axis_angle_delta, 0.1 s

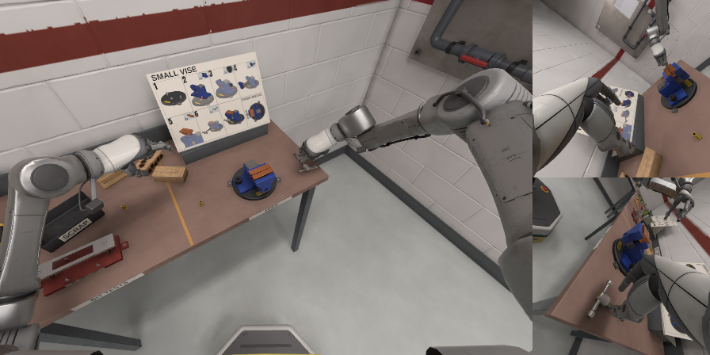R 731 -163 56, 34 19 -92, -40 92 4, 19, tips 15 26 135, 16 75 136, 7 47 80, -11 43 71. L 561 298 224, 54 -13 -83, -57 67 -47, 55, tips 11 -2 134, 17 -100 135, 6 -47 80, -11 -43 71. Base. Camera 133 0 660, 64 -1 -76, -1 -100 0

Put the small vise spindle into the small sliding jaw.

right position: 0.0 -0.1 -1.3; rotation: -0.29 -0.65 -0.70 0.1; gripper: 1.9; thumb: 0.0 0.0 0.0; index: 0.0 0.0 0.0; middle: 0.0 -0.1 -0.1; ring: 0.0 0.0 0.0
left position: 0.0 0.0 0.0; gripper: 5.5; thumb: 0.0 0.0 0.0; middle: 0.0 0.0 0.0; ring: 0.0 0.0 0.0
base: 0.0 0.0 0.0
